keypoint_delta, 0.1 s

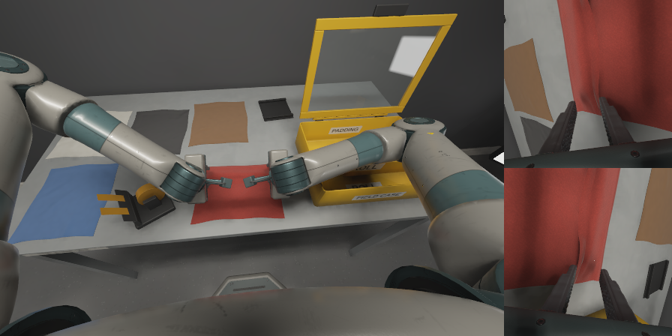R 65 559 376, -6 82 58, -6 -58 81, 42. L -157 562 364, -5 81 58, 5 58 -81, 41. Base. Head -6 54. Camera 1461, 0 82 58, 100 0 0

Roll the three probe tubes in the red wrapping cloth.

R506468512504512461502522481 L502475509502513464500519484 B500500500
